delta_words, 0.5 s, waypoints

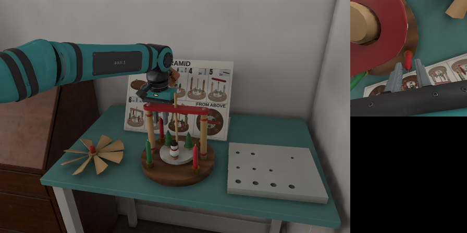R -68 478 852, 0 100 0, -92 0 39, 26. Camera 1394, -2 48 88, 100 4 0

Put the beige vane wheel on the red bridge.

R left 64 up 44 near 10 tipaway 0
